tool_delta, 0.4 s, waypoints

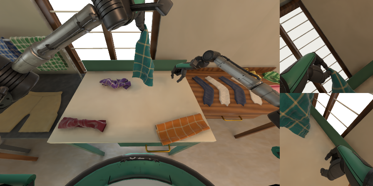R 238 418 469, -14 99 -10, -57 0 82, 17, tips 15 25 124, 15 70 126, 6 43 74, -10 40 66, -21 39 60. L 9 110 434, 20 76 62, -14 65 -75, 0, tips 16 -40 123, 16 -55 124, 7 -45 63, -10 -43 56, -22 -42 51. Base. Head 0 48. Camera 1394, 0 77 64, 100 0 0

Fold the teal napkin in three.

R500500500500500500501t500500500i500500500m500500499r500500500l499500500 L500500500499500500500t500494497i501508497m500500500r500500500l501501501 B495501500 E498501
